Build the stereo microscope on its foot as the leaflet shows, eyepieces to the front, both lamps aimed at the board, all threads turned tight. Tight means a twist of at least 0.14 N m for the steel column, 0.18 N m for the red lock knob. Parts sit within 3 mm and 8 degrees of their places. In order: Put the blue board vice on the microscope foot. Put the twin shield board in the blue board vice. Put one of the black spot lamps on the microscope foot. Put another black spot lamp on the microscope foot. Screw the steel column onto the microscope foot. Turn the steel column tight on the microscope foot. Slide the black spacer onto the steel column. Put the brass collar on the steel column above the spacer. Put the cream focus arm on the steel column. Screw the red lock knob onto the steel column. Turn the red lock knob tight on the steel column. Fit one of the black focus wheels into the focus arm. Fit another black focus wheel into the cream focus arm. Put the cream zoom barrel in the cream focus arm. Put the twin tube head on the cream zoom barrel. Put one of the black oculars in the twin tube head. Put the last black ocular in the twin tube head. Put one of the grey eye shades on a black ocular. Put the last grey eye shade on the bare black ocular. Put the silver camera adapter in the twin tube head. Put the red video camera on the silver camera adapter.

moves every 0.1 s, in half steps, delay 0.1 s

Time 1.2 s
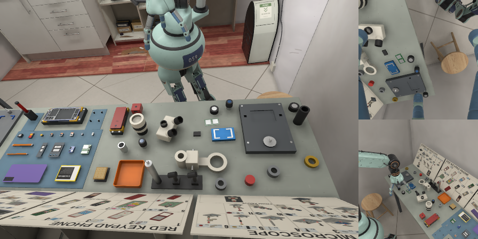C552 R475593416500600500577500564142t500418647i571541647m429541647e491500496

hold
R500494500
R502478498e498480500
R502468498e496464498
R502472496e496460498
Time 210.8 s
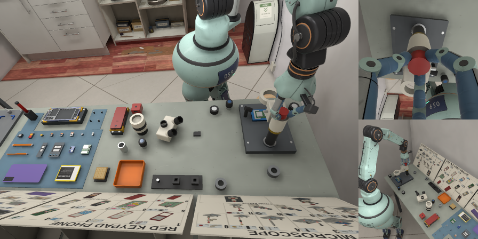C552 R560623344500600500413500549024t500481646i520508646m485512646e540509411

Rt502534478i453489463m530464465
Rt502534478
Rt502527485i459488472m528470473
Rt501510496i486495494m510490494
Rt500499500i501501500m499501500
Rt500497500i502502500m497501500
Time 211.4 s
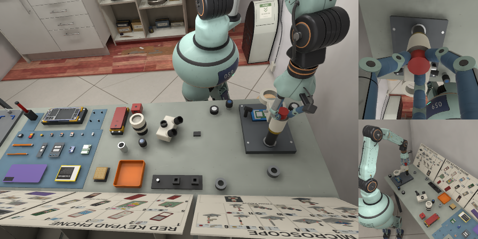C552 R560623344500600500413500550026t500479647i521507647m485512646e540508412

Rt500496499i503503499m495502499
R498498500t500492499i506506499m491503499
Rt500493499i504506500m492502500
Rt500496500
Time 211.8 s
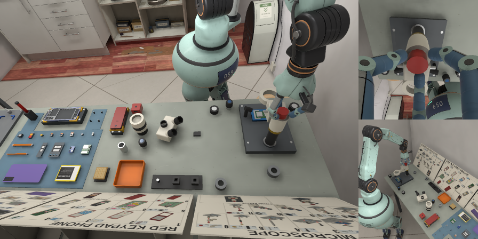C552 R559622344500600500414500552039t500472646i525512646m477515646e540508412

Rm498500500
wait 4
R500502500
hold
hold
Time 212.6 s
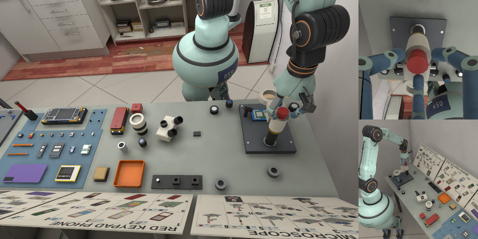C552 R559622344500600500414500552044t500470646i526515646m474515646e540508412

hold
R500474500t500487500i511507500m489506500
R500452506500498500500t500476500i521512500m479512500
R502456530500488500500
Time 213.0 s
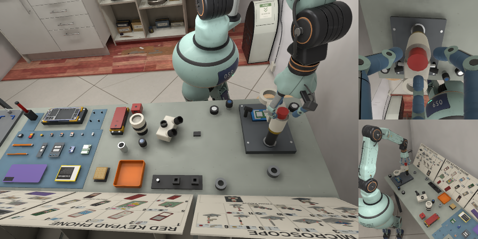C552 R559619344500600500414500551057t500462647i531518647m469518646e539508413

R502478560502476500500
R504498586500464500500m496502500
R504516602500458500500
R504538600500458500500
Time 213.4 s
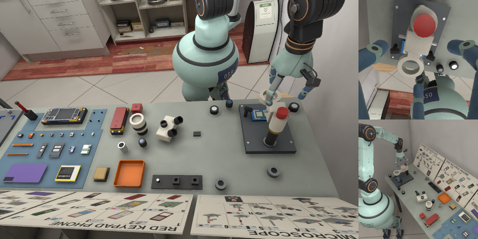C552 R560615359500600499405500532091t500446646i547526647m454527646e537502424

R504556588502462500500
R502560554502476500500
R500552524502490500500
R500530508
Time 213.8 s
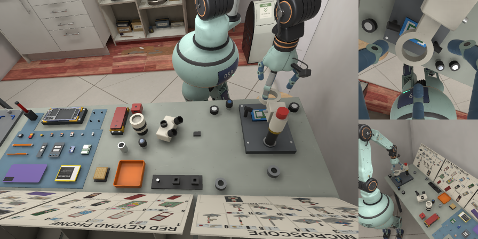C552 R561627375500600500400500510092t500446646i547527646m454527646e537499430

R500510502500500500500
hold
hold
R502508498
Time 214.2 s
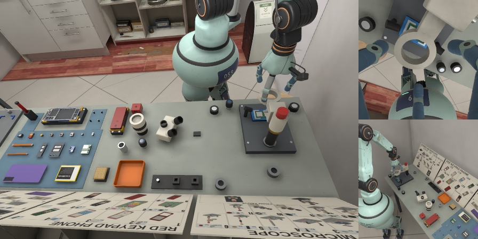C552 R561629375500600500400500509092t500446646i547527646m454527646e539500428

R502516498
R502528500
R500536502
R500530500
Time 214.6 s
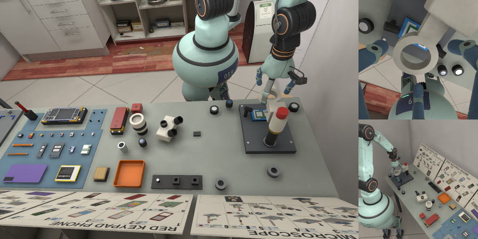C552 R561634375500600500400500509092t500446646i547527646m454527646e540502425

R500518498
R500508500
R500502500
hold
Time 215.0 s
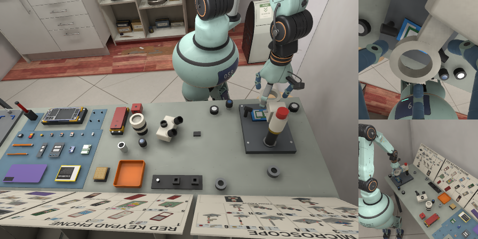C552 R561638375500600500400500509092t500446646i547527646m454527646e542504422

hold
R498500500
R494500500
R492500500
R490500502500498500500
R490500502
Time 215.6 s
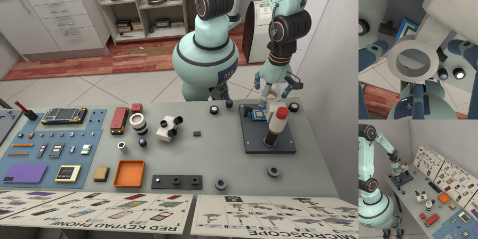C552 R560638375500600500400500509092t500446646i547527646m454527646e541503422

R492500500500498500500
R494500500500496500500
R496500500t500502500
Rt500503500
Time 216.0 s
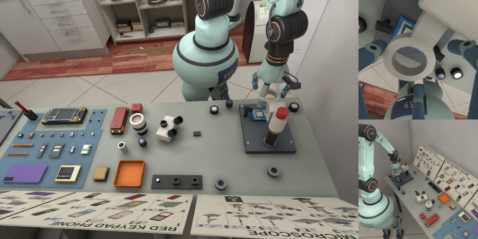C552 R558638375500600500400500507093t500444646i547527646m454527646e540503422

Rt500504501
R506500500
R512500500
R510500500t500502500
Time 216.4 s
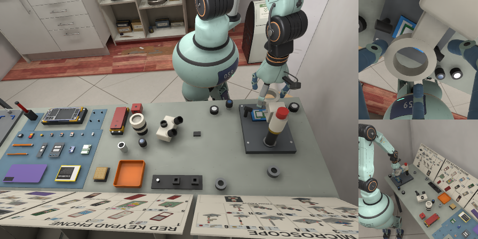C552 R559638375500600500400500507091t500446647i547527646m454527646e541503422

Rt500499499
hold
hold
R500492500t500499500
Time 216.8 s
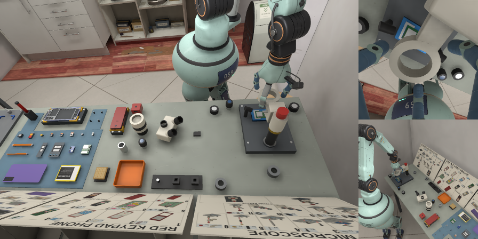C552 R560638375500600500400500507091t500447646i547527646m454527646e541503422

R500484500
R500476500
R498474500
R500482500
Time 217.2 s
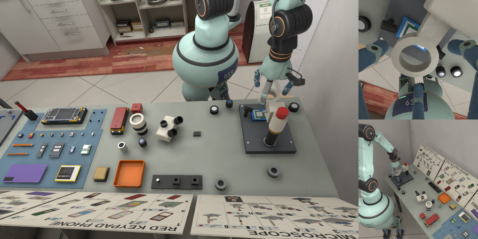C552 R560634375500600500400500507092t500446646i547527646m454527646e540502424

R500494500
hold
hold
R504484502500494500500t500512500i489494500m510494500
R512468508500486500500
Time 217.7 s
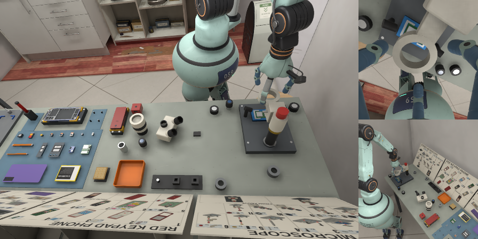C552 R560632375500600500400500507092t500446646i547527646m454527646e539501426

R526470516498466502500t500512500i489494500m510494500
R538482522496448504500t500507500m506496500
R546490522496436506500t500507499i491495498m509495498
R546498518496432506500t500504500i496498500m504498500
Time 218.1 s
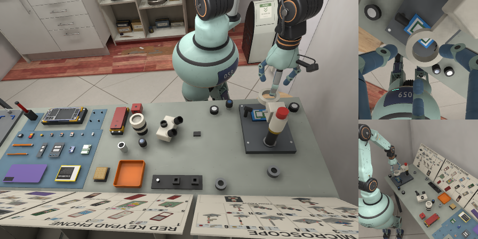C552 R565626378499600498402498482065t500460647i535520647m464520647e539499432

R544502516496432506500t500504499i495497499m505497499
R542506514496432506500t500514497i484491495m516491495
R542510512498432508500t500504499i495497499m505497499
R542514512498432510500t500497502i504502502m496502502
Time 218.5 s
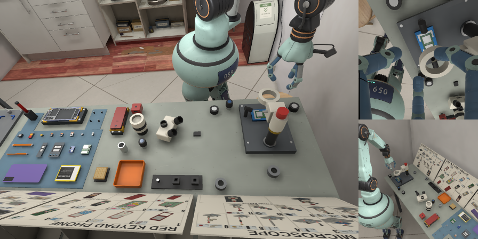C552 R575627382496600493424492435046t500468645i526515645m473515645e542499433

R542518510498432510500t500493502
R540524508500434510500
R538530508500434510500
R536536508500432510500i501501500
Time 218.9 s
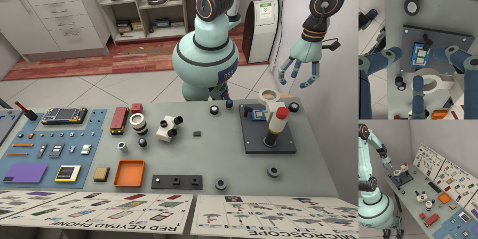C552 R584631384492599489467487406052t500466646i529517647m470517647e549502431

R536544508500432512500
R536554506500434512500
R534572504500438512500
R528584504500446512500
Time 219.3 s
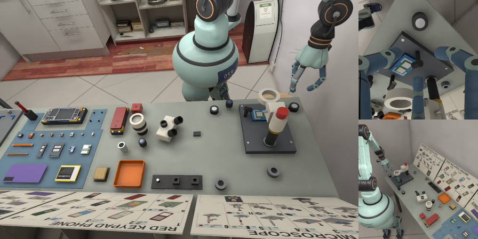C552 R592640385490598485519487403053t500465646i530517647m470517647e559508427

R518574502500468506500
R508556502500488502500
R502530502
hold
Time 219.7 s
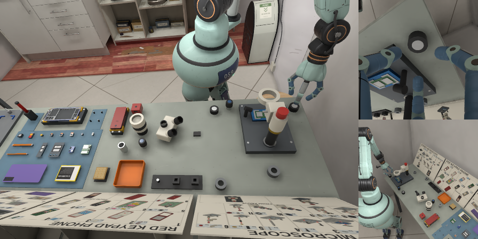C552 R596656386488598482545490411053t500465646i530518647m470517647e571517420

hold
R498508500
R498518500
R500528500
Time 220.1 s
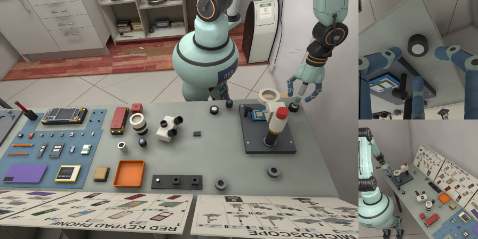C552 R596658386488598482545489411053t500465646i530518647m470517647e572518420

R500534500
R500532500500500498500
R500524498
R500518500
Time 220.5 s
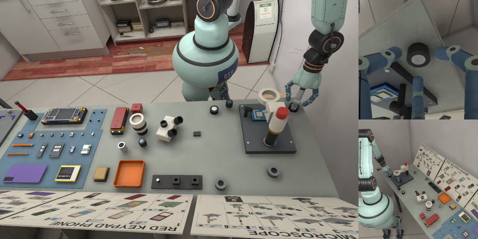C552 R596665386489598483545489411053t500465646i530518647m470517647e575523417

R500512500
hold
hold
hold
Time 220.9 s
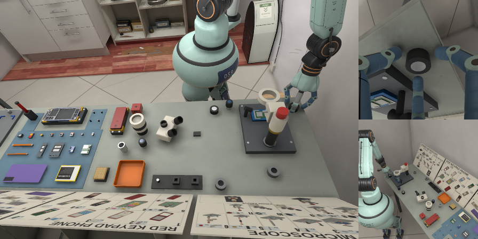C552 R596667386489598483545489411053t500465646i530518647m470517647e576525416

Rt500504500i496497500m505498500
hold
Rt500504500i496497500m505498500
Rt500504500i496498500m504497500
Rt500504500i496498500m504497500
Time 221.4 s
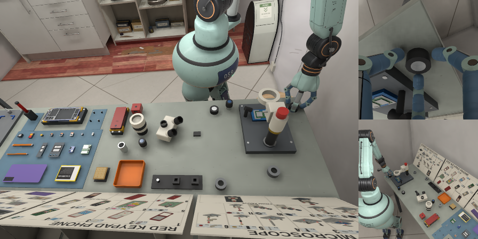C552 R596667386489598482545489411044t500470646i526515647m475515647e576525416

Rt500504500i496498500m504497500
Rt500504500i496498500m505497500
Rt500504500i496498500m505497500
Rt500501500i498499499m503499499
Rt500505498i492496497m508496496
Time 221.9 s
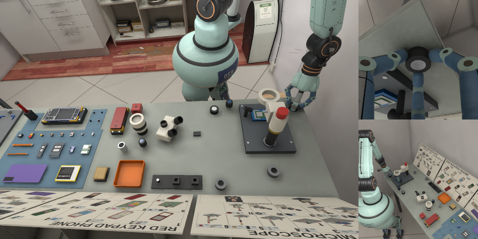C552 R596667386489598482545489411035t500474647i522513647m479512647e576525416

Rt500509496i487493494m513493493
Rt500510495i486492493m514492493
Rt500510496m513492494
hold
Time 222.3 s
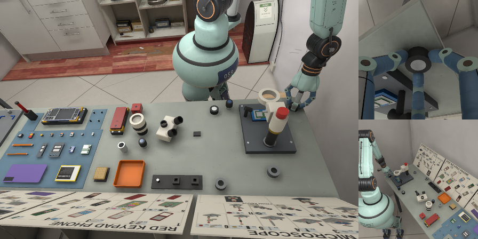C552 R596667386489598483545489411032t500475646i521512646m480512646e576525416

Rt500506498i491496496m508495496
Ri491496497
hold
R500488498500500502500
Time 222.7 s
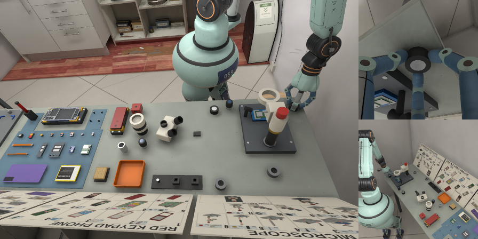C552 R596667386489598482545489411033t500475646i521512646m479511646e576525416

R500466498500498504500
R498450488502490516500
R494444474504476536500
R492450464508466550500t500508497i490494495m510495496
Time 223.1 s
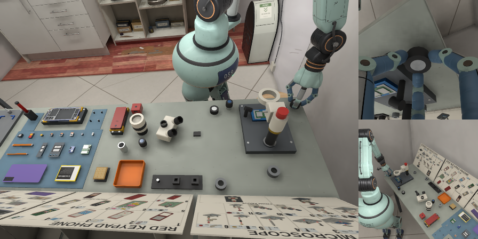C552 R595661384485597482548492413033t500475646i521512646m480511646e574521418

R492458462510464556500t500509497i488493495m512494496
R492466462514466558500t500510496i487492494m513493494
R492468460518466560500
R492472460522468560500
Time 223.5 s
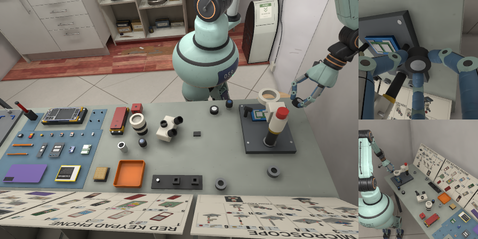C552 R592651376453586482567522429032t500475646i521512646m480512646e579526417

R490474460526472560500
R488474460530476560500
R488476458532478558500
R486478458534480558500
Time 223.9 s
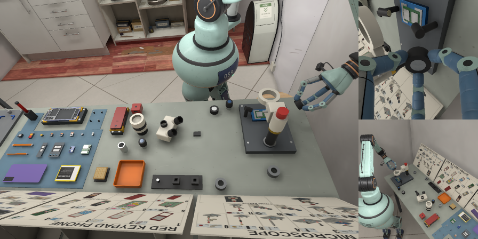C552 R589644368424563484562563453032t500475646i522511646m480512646e588541411

R484478458536484558500
R480478456538490558500
R474478454540494556500
R470482460534496546500m511492495
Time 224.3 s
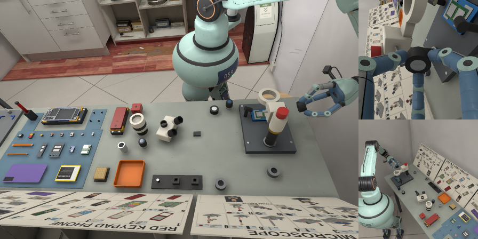C552 R586638359406531488533593481032t500475646i522511646m480512646e593560405

R466488476520498530500
R472494488508498516500
Rt500508497i489494495m510494496
Rt500507498i491495497m508496497
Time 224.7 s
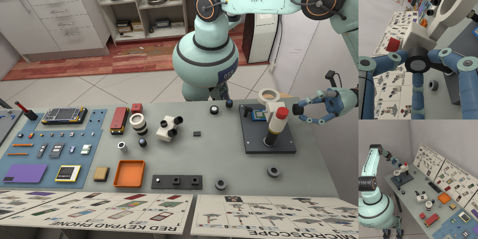C552 R579634353401511490511599499032t500475646i521512646m480511646e592568400

R500500500
Rm508495497
R496502500i491495496
R492504502500500502500
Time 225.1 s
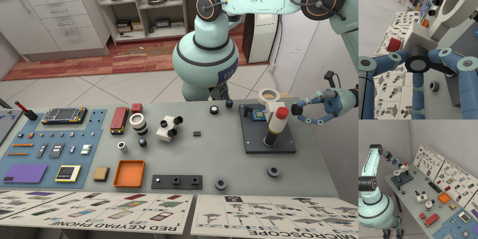C552 R579634353401510490510599499033t500475646i522512646m480512646e592568400

R488504502
R488502500
R488500500
R488500498
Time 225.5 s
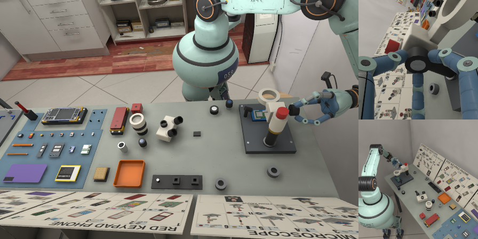C552 R576635353401509490509600499033t500475646i521512646m479511646e591568399

R490500498
R494500500
R496500500
hold
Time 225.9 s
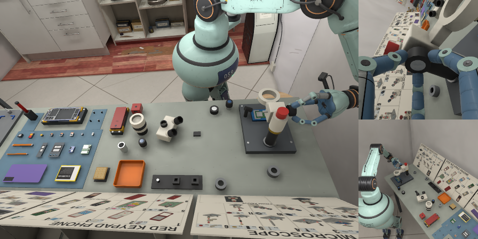C552 R574635353401509490509600499033t500475646i521512646m479511646e590566399

hold
hold
hold
R492500500
R484500500
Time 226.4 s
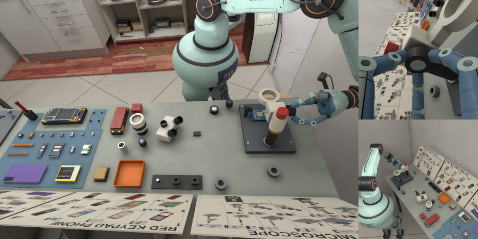C552 R574635353401509490509600499032t500475646i521512646m479511646e590566399

R484500500
R490500500500502500500
hold
R498500500
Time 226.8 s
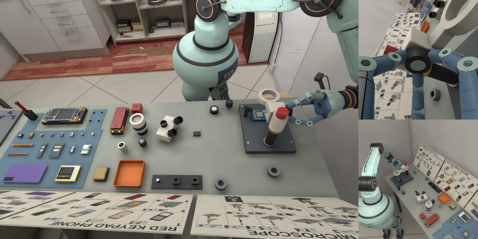C552 R571635353401509491509600499032t500475646i521512646m479511646e589565398

hold
Ri491494496m509495496
Rt500506498i493495497m508496497
Rt500502499i497498499m503499499
Rt500499500i501501500m499500500
Rt500497500i503502500m497501500
Rt500495500i504502500m496502500
Rt500494500i505503500m494504500
Rt500496500
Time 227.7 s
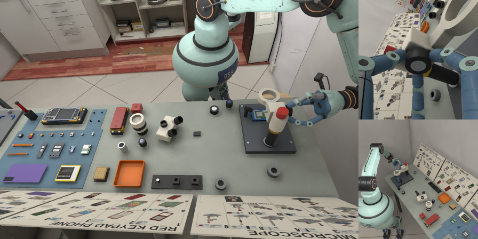C552 R571635353401509491509600499039t500472646i524514646m477513646e589565398

Rm497502500
hold
hold
hold
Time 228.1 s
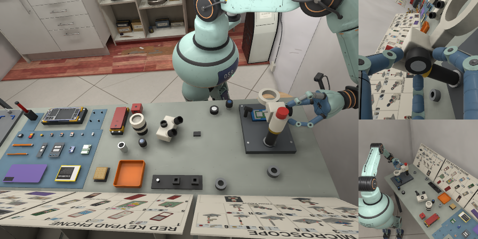C552 R571635353401509491509600499048t500468646i528516646m472516647e589565398

R522500500t500497500i503502500m498502500
R542498500498500498500
R538486500490500488500i502501500m498501500
R520470504478504476500
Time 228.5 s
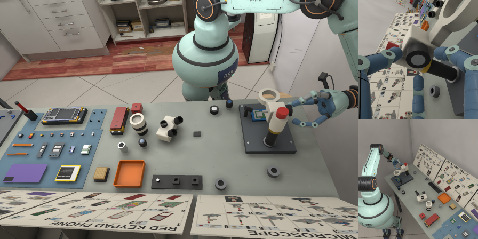C552 R575635353401510491510600498052t500466646i530517646m471517647e591567399

R502460510468508466500
R492456514460512456500
R482458518458516452500
R474464520460520452500
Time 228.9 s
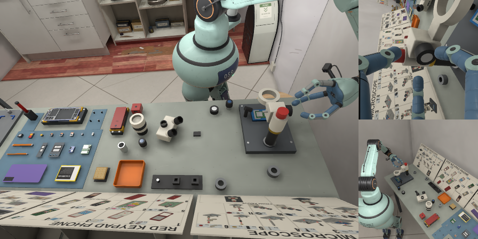C552 R577627355405531491533591475054t500465646i530517646m470517647e587550403

R464470524462524452500
R452476528466526454500
R434480534470528456500
R422480536474528460500
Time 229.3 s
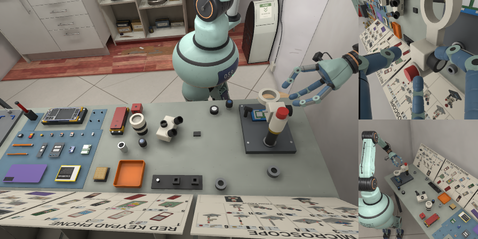C552 R570622360420560492553563444054t500465646i530517646m470517647e573526410

R434482530484518476500
R456484520494508488500
R480492510
hold
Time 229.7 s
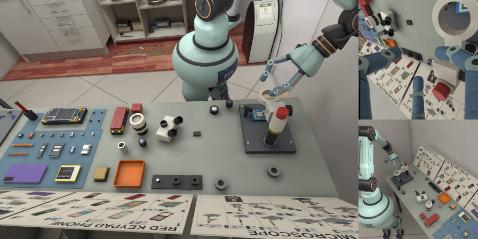C552 R556618367433574493555543429054t500465646i530517646m470517647e558511418

hold
hold
B499500500
B491498500
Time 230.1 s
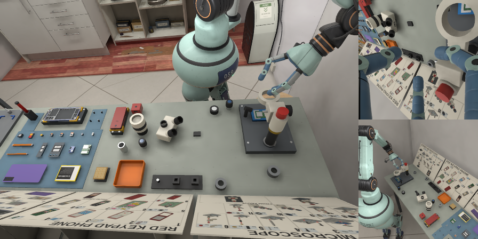C552 R556618367433574493555543429054t500465646i530517646m470517647e557510419

B477494499
B463490498
B453487498
B450486499
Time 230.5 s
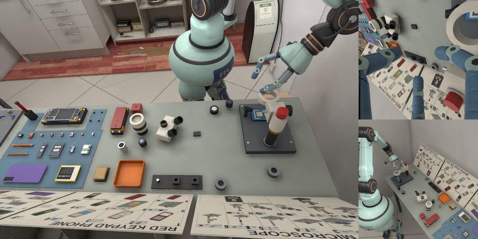C552 R548618372433574494554544429054t500465646i530517646m470517647e549510423

B452487499
B460489498
R502500498 B474493499
B490497500
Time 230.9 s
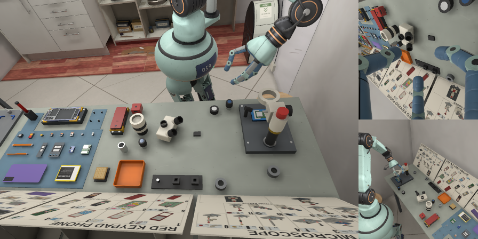C552 R529618384433574494555543428054t500465646i530517646m470517647e531510435

hold
hold
hold
hold
